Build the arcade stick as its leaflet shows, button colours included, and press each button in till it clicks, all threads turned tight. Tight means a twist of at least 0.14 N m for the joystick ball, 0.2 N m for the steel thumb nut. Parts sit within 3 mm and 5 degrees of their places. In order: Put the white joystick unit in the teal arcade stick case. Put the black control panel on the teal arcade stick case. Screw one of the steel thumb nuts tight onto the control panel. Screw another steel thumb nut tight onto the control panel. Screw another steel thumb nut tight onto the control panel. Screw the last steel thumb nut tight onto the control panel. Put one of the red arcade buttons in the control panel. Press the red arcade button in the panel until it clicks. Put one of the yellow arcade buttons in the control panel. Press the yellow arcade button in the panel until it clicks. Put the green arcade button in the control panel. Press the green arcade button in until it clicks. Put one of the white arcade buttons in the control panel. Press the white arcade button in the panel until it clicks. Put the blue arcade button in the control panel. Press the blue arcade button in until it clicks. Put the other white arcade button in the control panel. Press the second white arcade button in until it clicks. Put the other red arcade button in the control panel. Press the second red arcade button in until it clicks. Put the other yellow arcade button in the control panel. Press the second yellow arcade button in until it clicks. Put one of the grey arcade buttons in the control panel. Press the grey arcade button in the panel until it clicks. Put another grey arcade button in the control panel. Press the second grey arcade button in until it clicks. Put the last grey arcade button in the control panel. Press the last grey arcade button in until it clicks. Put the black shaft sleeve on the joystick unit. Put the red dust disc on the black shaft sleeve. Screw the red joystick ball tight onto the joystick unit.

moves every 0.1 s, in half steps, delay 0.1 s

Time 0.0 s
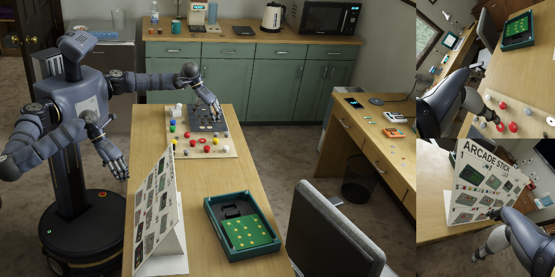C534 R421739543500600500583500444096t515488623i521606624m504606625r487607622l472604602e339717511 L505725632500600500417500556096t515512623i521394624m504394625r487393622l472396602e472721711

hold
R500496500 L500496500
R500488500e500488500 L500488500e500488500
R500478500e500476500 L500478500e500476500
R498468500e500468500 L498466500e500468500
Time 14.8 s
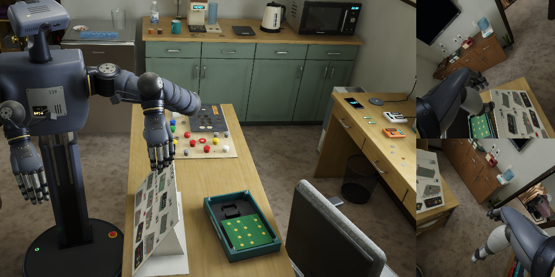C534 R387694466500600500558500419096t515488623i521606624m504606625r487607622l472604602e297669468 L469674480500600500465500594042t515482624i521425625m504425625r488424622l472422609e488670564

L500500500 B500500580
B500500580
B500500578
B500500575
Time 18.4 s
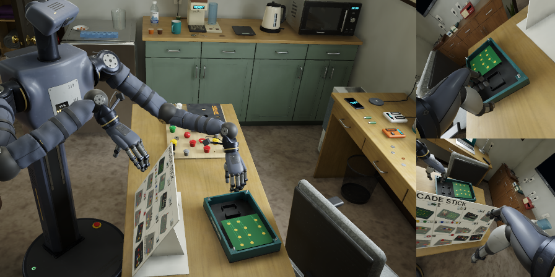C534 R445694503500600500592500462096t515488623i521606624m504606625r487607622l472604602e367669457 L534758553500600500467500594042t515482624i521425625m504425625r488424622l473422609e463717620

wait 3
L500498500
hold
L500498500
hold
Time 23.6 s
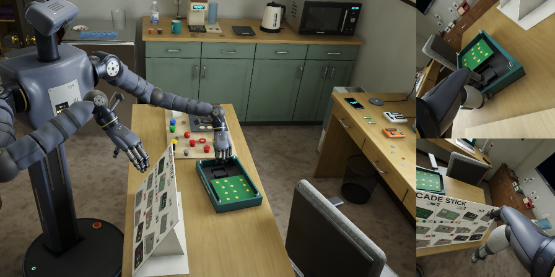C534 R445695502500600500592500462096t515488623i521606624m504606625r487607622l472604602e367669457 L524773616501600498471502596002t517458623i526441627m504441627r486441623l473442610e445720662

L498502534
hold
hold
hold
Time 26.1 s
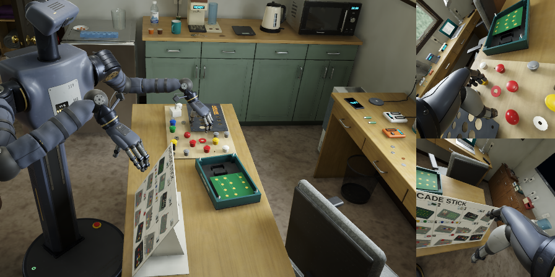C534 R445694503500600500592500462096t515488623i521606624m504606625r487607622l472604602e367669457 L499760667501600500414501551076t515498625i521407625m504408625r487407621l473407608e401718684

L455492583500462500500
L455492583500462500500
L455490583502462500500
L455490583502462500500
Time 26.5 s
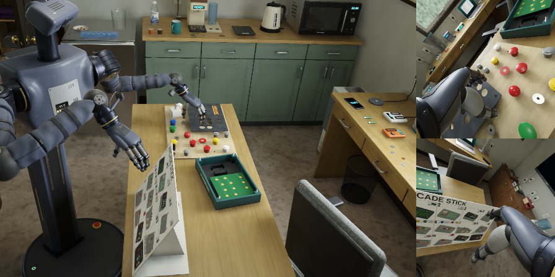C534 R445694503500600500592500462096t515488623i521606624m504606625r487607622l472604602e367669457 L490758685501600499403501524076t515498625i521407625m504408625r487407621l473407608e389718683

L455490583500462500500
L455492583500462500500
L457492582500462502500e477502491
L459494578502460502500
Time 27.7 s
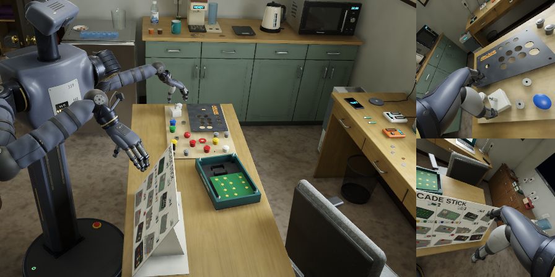C534 R445694503500600500592500462096t515488623i521606624m504606625r487607622l472604602e367669457 L468756726500600500408500460076t515498625i521407625m504407625r487407621l473407608e376718680

hold
hold
hold
hold
hold
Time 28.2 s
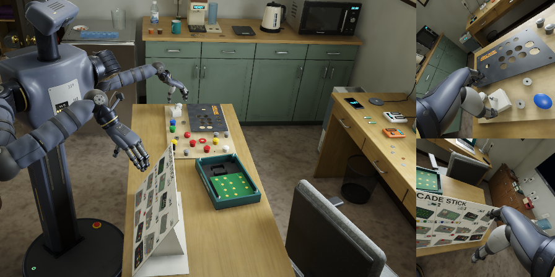C534 R445694503500600500592500462096t515488623i521606624m504606625r487607622l472604602e367669457 L468756726500600500408500460076t515498625i521407625m504407625r487407621l473407608e376718680

hold
L492520500500498500500
L486540501
L488558501500498500500
L496562502500498500500
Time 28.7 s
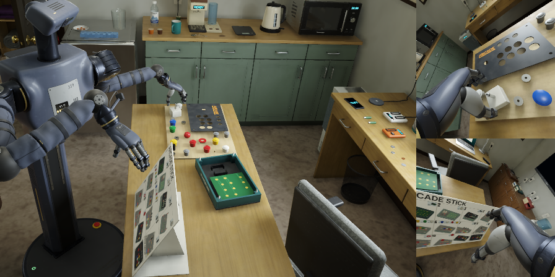C534 R445694503500600500592500462096t515488623i521606624m504606625r487607622l472604602e367669457 L466762726500600500409500460076t515498625i521407625m504407625r487407621l473407608e375719678

L498558500
L500542500
L500522500
hold
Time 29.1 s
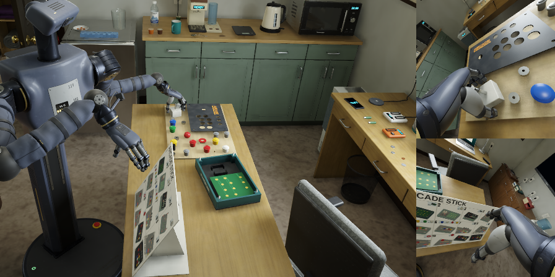C534 R445694503500600500592500462096t515488623i521606624m504606625r487607622l472604602e367669457 L466773726500600500409500459076t515498625i521407625m504407625r487407621l473407608e376722675

hold
hold
Lt500497500i500505500m500504500r500505500l499504501
Lt500496500i500506500m500505500r500506500l499505501
Lm500505500r500506500l500506501
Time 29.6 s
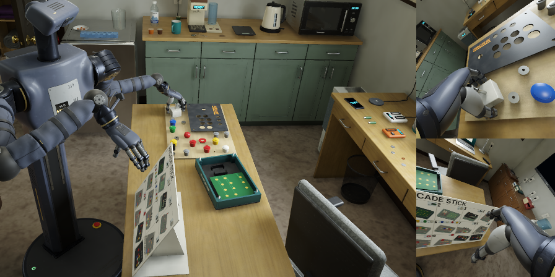C534 R445694503500600500592500462096t515488623i521606624m504606625r487607622l472604602e367669457 L466773726500600500409500459073t515497625i521410625m504409625r487410621l473410609e376723675

Lt500496500i500506500m500505500r500506501l500502500
Lt500496500i500506500m500505500r500506501l499499499
Lt500496500m500505500r500505500l499497498
Lt500496500i500505500m500505500r500505500l499497498
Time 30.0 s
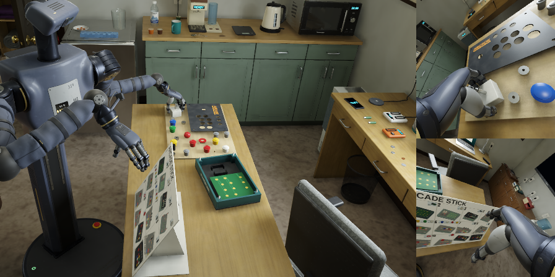C534 R445694503500600500592500462096t515488623i521606624m504606625r487607622l472604602e367669457 L466773726500600500409500459061t515493625i521417625m504416625r487417622l474417611e376723675

Lt500496500i500505500m500505500r500505500l499497498
Lt500496500i500505500m500505500r500505500l499494498
Lt500496500i500501500m500505500r500505500l499492498
Lt500501500i500499500m500505500r500499500
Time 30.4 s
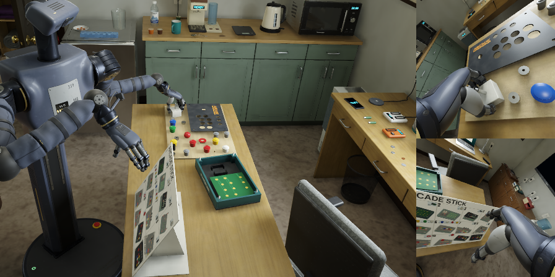C534 R445694503500600500592500462096t515488623i521606624m504606625r487607622l472604602e367669457 L466773726500600500409500459052t515489625i521422625m504421625r487422622l474417611e376723675

Lt500499500i500501500m500501500r500501500
Lt501483498i500509499m500504499r500502499
Lt502467493i499517497m500508498r500504499l500501500
Lt504456487i499522495m500512497r500506499
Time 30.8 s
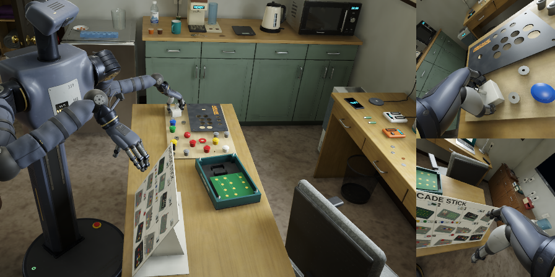C534 R445694503500600500592500462096t515488623i521606624m504606625r487607622l472604602e367669457 L466773726500600500409500459050t515487625i521423625m504423626r487423622l473410609e376723675

Lt503458487l500502501
Lt503457486i500525494m501515496r501506499l500502501
Lr501506499
Ll500501500
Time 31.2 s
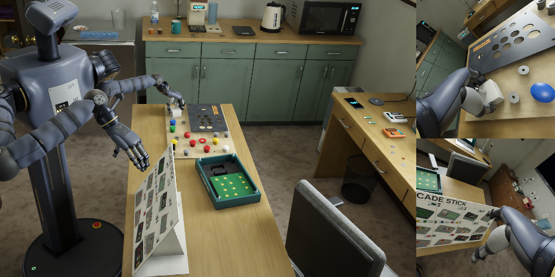C534 R445694503500600500592500462096t515488623i521606624m504606625r487607622l472604602e367669457 L466773726500600500409500459048t516485624i521423625m504423625r487423621l472412610e376723675

L500494498i499525494l500499500
L502476494
L507452486
L518438463
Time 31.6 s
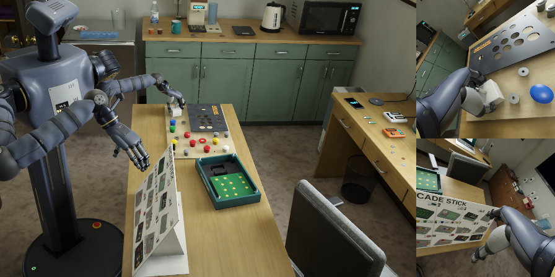C534 R445694503500600500592500462096t515488623i521606624m504606625r487607622l472604602e367669457 L466770725500600500409500459048t516486624i522423625m505423625r487423621l473413610e376722675

L530438438500502500500
L539456418
L546474409500502500500
L548490405498504500500
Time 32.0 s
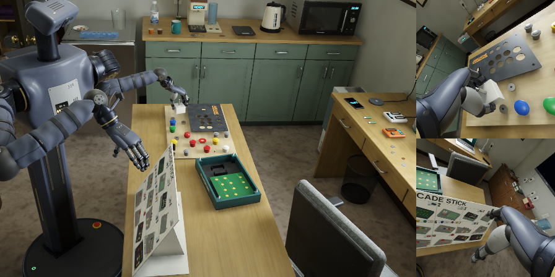C534 R445694503500600500592500462096t515488623i521606624m504606625r487607622l472604602e367669457 L473759711500600501409500459048t516486624i522423625m505423625r487423621l473413610e376722675

L548496403
L548498403500502500500
L548498403500502500500
L548498403
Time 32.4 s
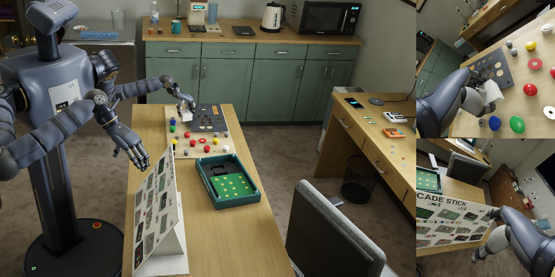C534 R445694503500600500592500462096t515488623i521606624m504606625r487607622l472604602e367669457 L483758691500600500408500461048t516486624i522423625m505423625r487423621l473413610e382727672

L548498403498504500500
L548498403
L548498403500504500500
L548498401
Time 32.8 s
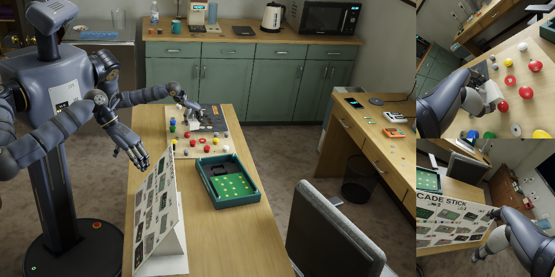C534 R445694503500600500592500462096t515488623i521606624m504606625r487607622l472604602e367669457 L493758670500600500407500463048t516486624i522423625m505423625r487423621l473413610e392733667

L548498403500502500500
L546498403
L546498403500502500500
L546500403500504500500t501458486
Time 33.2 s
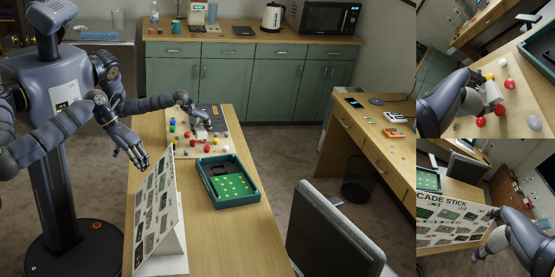C534 R445694503500600500592500462096t515488623i521606624m504606625r487607622l472604602e367669457 L503758649500600500407500464048t516486624i522423625m505423625r487423621l473413610e405737660

L548500403
L548498403498502500500
L548498403498502500500
L546498403500504500500
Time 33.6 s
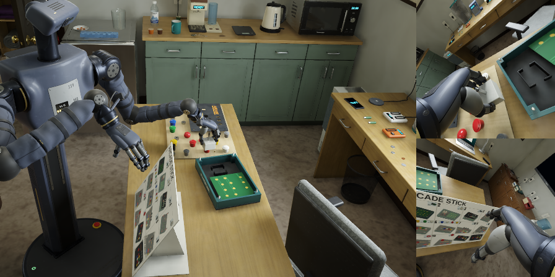C534 R445694503500600500592500462096t515488623i521606624m504606625r487607622l472604602e367669457 L514758628500600500406500466048t515486624i522423625m505423625r487423621l473413610e419740650

L546500403
L544502406498502498500
L541506414498502498500
L532510436e535494460
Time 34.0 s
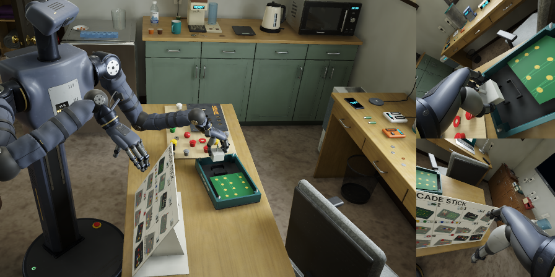C534 R445694503500600500592500462096t515488623i521606624m504606625r487607622l472604602e367669457 L523759608500600500405500468048t515486624i522423625m505423625r487423621l473413610e431739637

L521514457e522494475
L507510480
L500504494
hold
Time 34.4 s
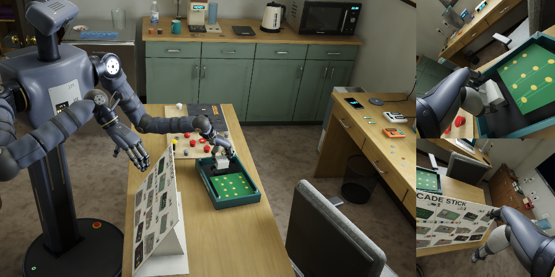C534 R445694503500600500592500462096t515488623i521606624m504606625r487607622l472604602e367669457 L527762600500600500405500468048t515486624i522423625m505423625r487423621l473413610e436738630

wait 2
L500498500
hold
L500496502
hold
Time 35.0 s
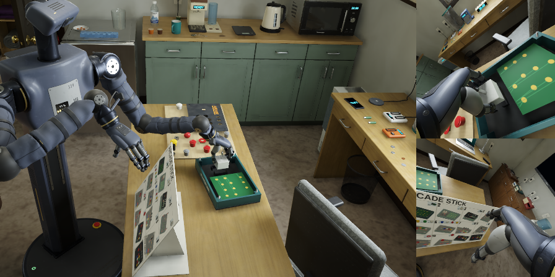C534 R445694503500600500592500462096t515488623i521606624m504606625r487607622l472604602e367669457 L527762600500600500405500468048t515486624i522423625m505423625r487423621l473413610e436738630

hold
hold
L498504502494500502500
L498508506486502505500
L495512510480502505500
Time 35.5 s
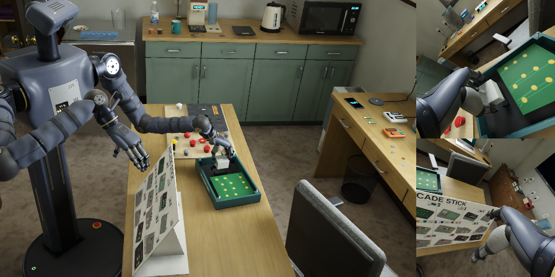C534 R445694503500600500592500462096t515488623i521606624m504606625r487607622l472604602e367669457 L527762600500600498405499468048t515486624i522423625m505423625r487423621l473413610e436738630

L495512514478500505500
L495510512480500505500
L498508508486500503500
L498510504492500502500
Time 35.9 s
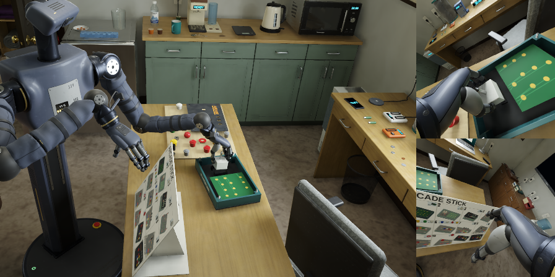C534 R445694503500600500592500462096t515488623i521606624m504606625r487607622l472604602e367669457 L526764602496598483405491470048t515486624i522423625m505423625r487423621l473413610e433739632

L498512500
L500510502
L502508504
L504502508
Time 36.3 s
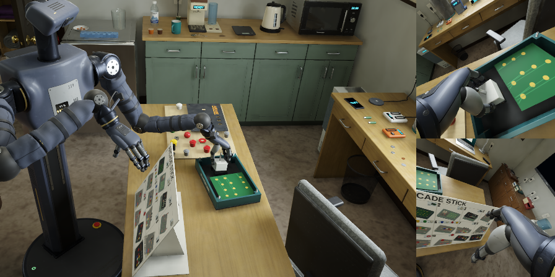C534 R445694503500600500592500462096t515488623i521606624m504606625r487607622l472604602e367669457 L526767602495598480405489470048t515486624i522423625m505423625r487423621l473413610e432740633

L503500510
L498500508505500490500
L492502506507500482500
L490504503507502484500
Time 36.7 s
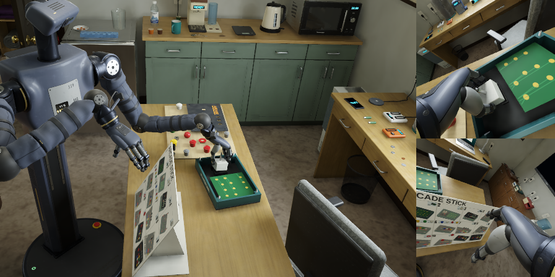C534 R445694503500600500592500462096t515488623i521606624m504606625r487607622l472604602e367669457 L526768604497598480405491470048t515486624i522424625m505423625r487423621l473413610e431740634

L490504501509502491500
L494506502512502497500
L496508500516500503500
L498508502514498505500
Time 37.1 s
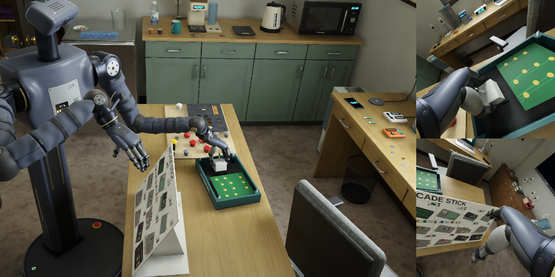C534 R445694503500600500592500461096t515488623i521606624m504606625r487607622l472604602e367669457 L525768604505599486404501471048t517486624i522423625m505423625r487424621l473413610e427742635

L500508502512496505500
L500508502510494505500
L500508502510494503500
L500508500508498502500
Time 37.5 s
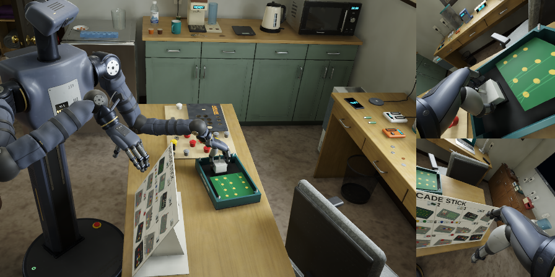C534 R445694503500600500592500461096t515488623i521606624m504606625r487607622l472604602e367669457 L526769603503600494405501469048t516486624i522424625m505423626r487424621l473413610e430741632

L500508500506502502500
L498504502504502502500
L498500500
hold
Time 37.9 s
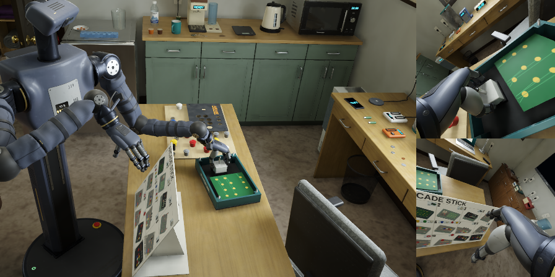C534 R445694503500600500592500462096t515488623i521606624m504606625r487607622l472604602e367669457 L526771602502600498405501469048t516486624i522423625m505423626r487424621l473413610e430741631

L498500502
L498502502t500467492i499519496m499511497r501504500
L498506500498502498500t500488499i499506499m500504499r500501500
L498508500t500501500i500499500m500499500r500499500
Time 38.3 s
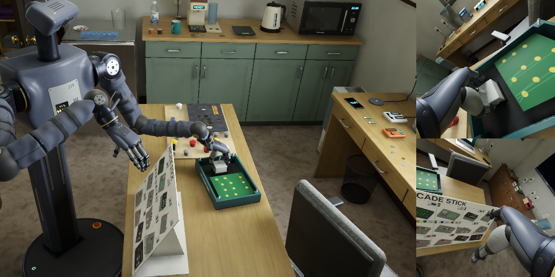C534 R445694503500600500592500462096t515488623i521606624m504606625r487607622l472604602e367669457 L526771602502600498405501469048t516486624i522423625m505423626r487424621l473413610e431741631

L498508500498502498500t500502500i500498500m501498500r500498500l500498499
L500506498t500503500i500497500m500497500r500497500l500496499
Lt500503500i500496500m500496500r500496500l500495498
L500498498t499510499i500489500m500488500r500488500l500490496
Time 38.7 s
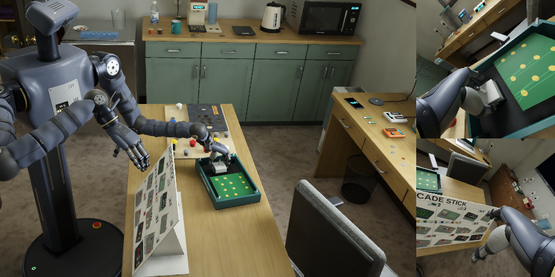C534 R445694503500600500592500462096t515488623i521606624m504606625r487607622l472604602e367669457 L526772602503600497405502470053t516489625i522421625m505421626r487422622l473413610e429741632

Lt499515500i500482500m500481500r500482500l499486494
L500496500t499520498i499479499m500476499r500479500
Lt500516499i499485499
L498492502i500492498m499491499r500491500l500495497
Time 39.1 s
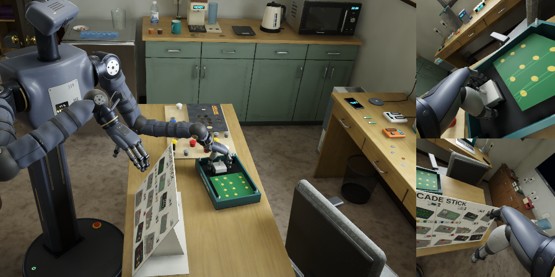C534 R445694503500600500592500462096t515488623i521606624m504606625r487607622l472604602e367669457 L526772602503600497405502470086t515504624i522403626m505402626r487404622l472400605e430741631

L498476506i500497499r500495500
L499458516t500499500l500498499
L501444544
L499444574500502502500
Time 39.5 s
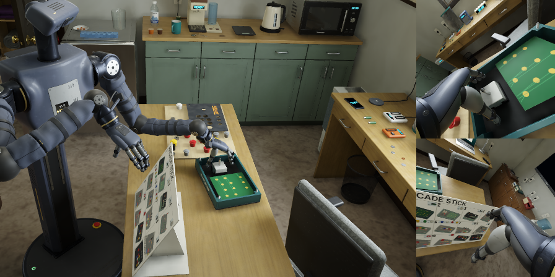C534 R445694503500600500592500462096t515488623i521606624m504606625r487607622l472604602e367669457 L526767603503600497405502470096t515513622i521394624m504393625r487394622l473397603e430741632

L498462596500504502500
L498482606500506502500
L497498610502506502500
L497504612502504502500
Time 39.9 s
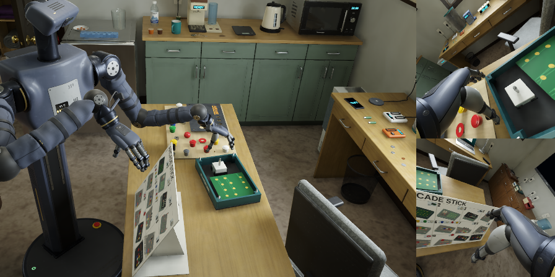C534 R445694503500600500592500462096t515488623i521606624m504606625r487607622l472604602e367669457 L525759622502600497404501473096t515512623i521394624m504393625r487393622l472396602e430738644

L497506612502504500500
L497506612500504500500
L497506612500504502500
L497506612502504502500
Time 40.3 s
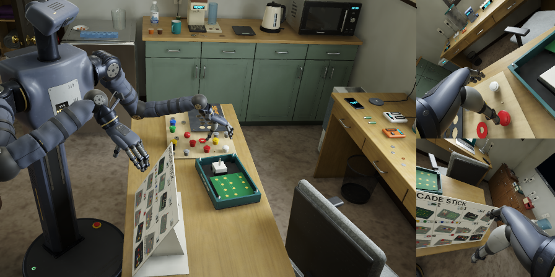C534 R445694503500600500592500462096t515488623i521606624m504606625r487607622l472604602e367669457 L525760646501600498403501476096t515512623i521394624m504393625r487393622l472396602e425735657

L497506612502504500500
L497508612502504500500
L497506610502504500500
L497506610502504500500
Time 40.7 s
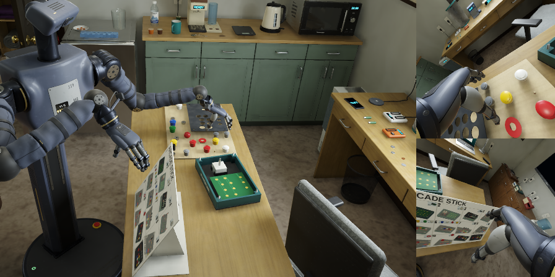C534 R445694503500600500592500462096t515488623i521606624m504606625r487607622l472604602e367669457 L525762670500600498402500480096t515512623i521394624m504393625r487393622l472396602e422730666

L497506612502504502500
L499506612500504502500
L499506610500504500500
L497508610502504500500
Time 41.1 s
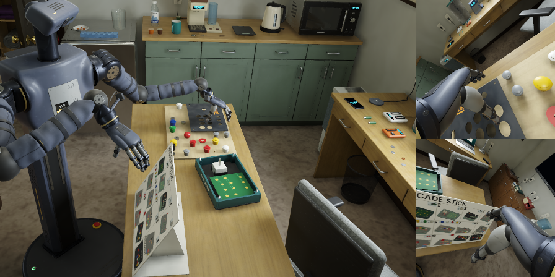C534 R445694503500600500592500462096t515488623i521606624m504606625r487607622l472604602e367669457 L524763694499600499401499483096t515512623i521394624m504393625r487393622l472396602e424723674

L495512608504506500500
L498516598
L498522572502502500500
L499524546
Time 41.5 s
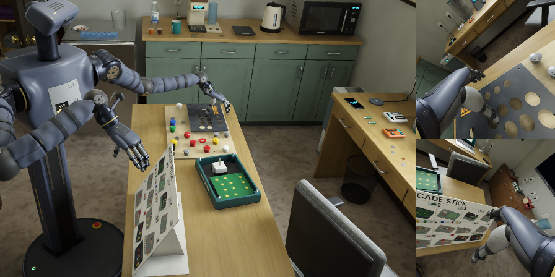C534 R445694503500600500592500462096t515488623i521606624m504606625r487607622l472604602e367669457 L524766716499600499401498486096t515512623i521394624m504393625r487393622l472396602e431714679

L499516522
hold
hold
hold
